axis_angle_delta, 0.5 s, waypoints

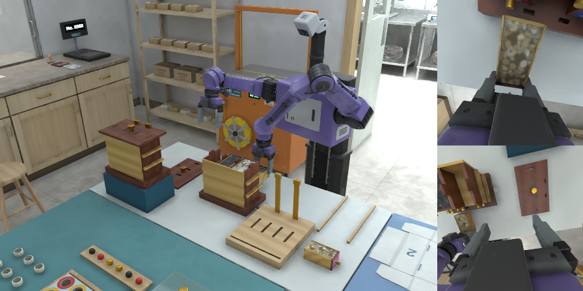R 479 -256 278, 20 4 -98, 18 -98 0, 94. L 357 -31 78, 0 1 -100, 19 -98 -1, 56. Base. Camera 1580 1065 1009, -59 -68 -44, -74 67 -3

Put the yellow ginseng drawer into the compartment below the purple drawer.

right position: 0.0 0.0 0.0; rotation: -0.08 0.01 1.00 0.7
left position: 2.2 -4.1 -0.6; rotation: -1.00 0.10 -0.02 0.6; gripper: 4.6
base: 0.0 0.0 0.0
